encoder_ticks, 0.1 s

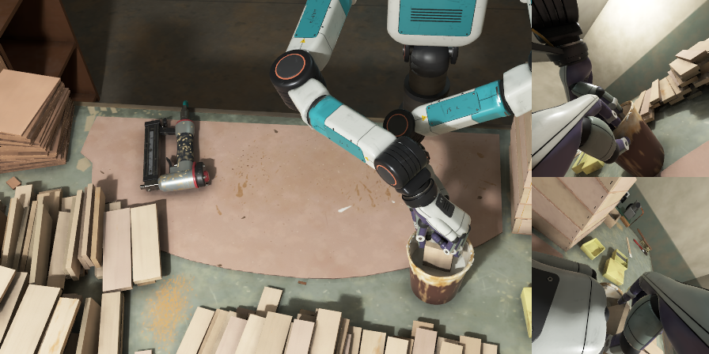R joints 80 19 -73 70 83 -61 -34, 643 35 146, 19 -6 -98, 22 97 -2, 31, tips 14 8 123, 15 74 123, 7 34 78, -8 29 70, -18 31 63. L joints 98 8 -120 100 29 -95 126, 593 -6 112, 46 16 -87, -82 -30 -49, 3, tips 15 -40 122, 21 -61 123, 4 -53 123, -13 -55 120, -28 -67 107. Torso joints 382. Camera 1421 -68 1323, -61 -18 -78, -17 98 -10
2960,2259,1221,2849,2987,1354,1661,31,14,8,123,15,74,123,7,34,78,-8,29,70,-18,31,63,3160,2144,682,3183,2380,972,3477,3,15,-40,122,21,-61,123,4,-53,123,-13,-55,120,-28,-67,107,382

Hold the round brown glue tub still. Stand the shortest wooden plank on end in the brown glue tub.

2959,2259,1221,2848,2987,1355,1660,32,14,8,123,15,74,123,7,34,78,-8,29,70,-17,31,63,3160,2142,680,3182,2379,969,3478,0,14,-49,118,21,-57,121,4,-49,121,-13,-54,120,-28,-66,107,382
